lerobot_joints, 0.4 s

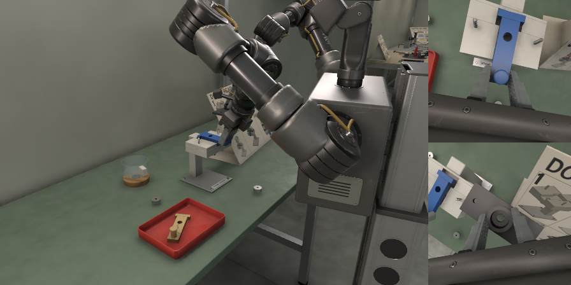R joints 148 35 -121 134 -52 16 -22, 444 -184 243, 34 20 -92, 52 -86 0, 38. L joints 129 0 -95 135 -70 -2 34, 389 -8 179, 43 -19 -88, -25 -96 8, 29. Torso joints 613. Camera 40 915 570, 36 -85 -38, -92 -39 0
{"right_j1.pos": 147.6, "right_j2.pos": 35.1, "right_j3.pos": -120.8, "right_j4.pos": 133.6, "right_j5.pos": -51.9, "right_j6.pos": 15.5, "right_j7.pos": -21.6, "right_grip.pos": 34, "left_j1.pos": 128.9, "left_j2.pos": 0.2, "left_j3.pos": -95.0, "left_j4.pos": 134.8, "left_j5.pos": -69.8, "left_j6.pos": -2.2, "left_j7.pos": 34.1, "left_grip.pos": 26, "t1.pos": 613.2}

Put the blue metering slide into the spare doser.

{"right_j1.pos": 147.6, "right_j2.pos": 35.0, "right_j3.pos": -120.8, "right_j4.pos": 133.5, "right_j5.pos": -51.9, "right_j6.pos": 15.6, "right_j7.pos": -21.6, "right_grip.pos": 0, "left_j1.pos": 131.1, "left_j2.pos": -3.2, "left_j3.pos": -98.0, "left_j4.pos": 133.8, "left_j5.pos": -68.7, "left_j6.pos": -1.5, "left_j7.pos": 34.7, "left_grip.pos": 0, "t1.pos": 613.3}
